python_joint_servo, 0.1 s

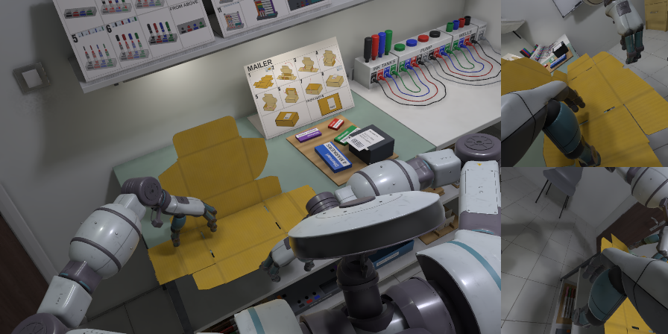R joints 121 43 -93 138 66 -58 14, 494 26 800, 15 -9 -98, 12 99 -8, 72, tips 21 12 153, 30 104 154, 6 104 155. L joints 111 64 -72 105 105 -68 -41, 702 265 849, 2 5 -100, -22 97 5, 100, tips 22 3 153, 30 -118 155, 6 -118 155. Torso joints 280. Base. Camera -270 260 1879, 75 -15 -64, -29 -95 -11
right.servo_j([2.110, 0.753, -1.632, 2.406, 1.152, -1.013, 0.237])
right.gripper.move(0.072)
right.move_thumb(0.021, 0.012, 0.153)
right.move_index(0.030, 0.104, 0.154)
right.move_middle(0.006, 0.104, 0.155)
left.servo_j([1.942, 1.119, -1.263, 1.839, 1.838, -1.182, -0.712])
left.gripper.move(0.100)
left.move_thumb(0.022, 0.003, 0.153)
left.move_index(0.030, -0.118, 0.155)
left.move_middle(0.006, -0.118, 0.155)
torso.move(0.280)
base.move(0.000, 0.000, 0.000)

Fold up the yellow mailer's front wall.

right.servo_j([2.054, 0.733, -1.672, 2.430, 0.914, -1.045, 0.273])
right.gripper.move(0.073)
right.move_thumb(0.021, 0.011, 0.153)
left.servo_j([1.916, 1.071, -1.265, 1.840, 1.809, -1.136, -0.660])
left.gripper.move(0.101)
